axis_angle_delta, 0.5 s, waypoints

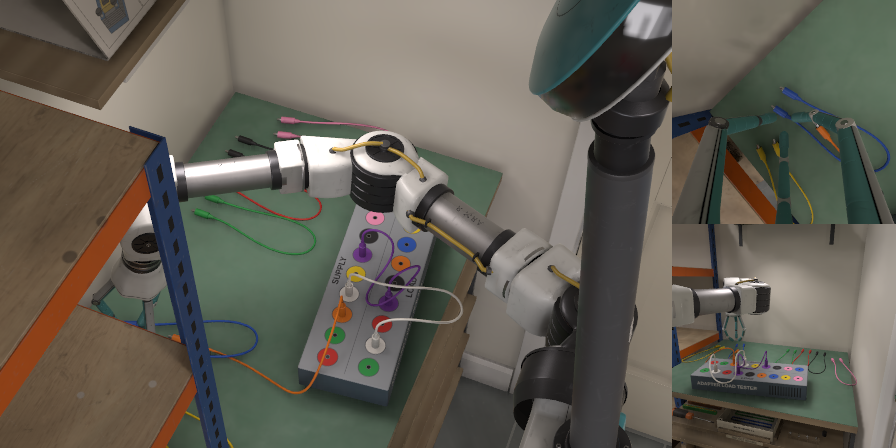R 751 -97 56, 20 8 -98, -91 -36 -22, 26, tips 0 -20 199, 17 10 199, -17 10 199. Base. Camera 89 587 1486, 24 -56 -79, -92 -39 -1

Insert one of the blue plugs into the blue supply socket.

position: 0.9 0.4 -4.0; rotation: -0.20 -0.72 0.66 0.8; gripper: 2.7; thumb: 0.0 0.0 0.0; index: 0.0 0.0 0.0; middle: -0.1 0.1 0.0
base: 0.0 0.0 0.0
